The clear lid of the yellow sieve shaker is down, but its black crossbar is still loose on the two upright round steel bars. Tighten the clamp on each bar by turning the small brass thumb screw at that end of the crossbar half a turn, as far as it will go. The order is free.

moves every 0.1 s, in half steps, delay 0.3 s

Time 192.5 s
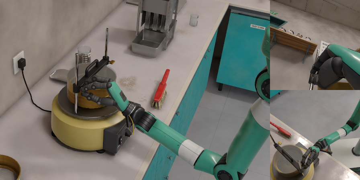C534 R472740607402508516494401516002t522545653i530565655m506569654

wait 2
Rt502509497i500495498m500495498
Rt500501500i500499500m500499500
Rt500499500i500501500m500501500
Rt500499500i500502500m500502500
Rt500498500i500502500m500502500
Rt500498500i500503500m500502500
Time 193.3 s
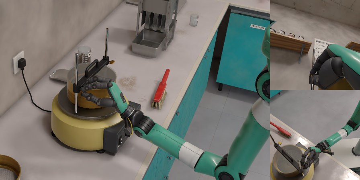C534 R472740607401504516501405530005t521543653i530565655m506572655

Rt500495500i500513501m500506500
Rt501496500i500511500m500505499
Ri500507500m500502499
hold
R510498495m500499500
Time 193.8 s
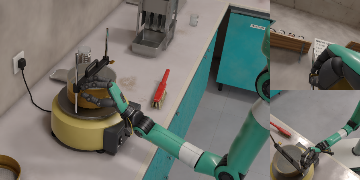C534 R472741607401505516500405531012t520541653i530571655m506576655

R530498487m500499500
R548496484503498497500
R556492491509496492500
R559490501513494486500
R561488512513496481500
